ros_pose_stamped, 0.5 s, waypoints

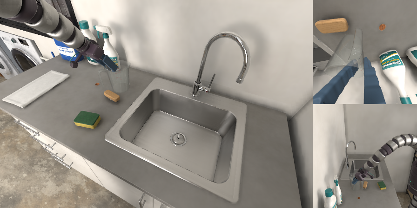R 785 194 284, 56 -12 -82, 13 99 -6, 24. Camera 249 -342 720, 64 30 -70, 44 -90 2
pose: {position: {x: 0.7850, y: 0.1938, z: 0.2838}, orientation: {x: 0.051, y: 0.952, z: -0.049, w: 0.298}}
gripper: {position: 0.0240}

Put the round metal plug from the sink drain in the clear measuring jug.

pose: {position: {x: 0.7809, y: 0.1991, z: 0.3221}, orientation: {x: 0.052, y: 0.951, z: -0.050, w: 0.301}}
gripper: {position: 0.0314}
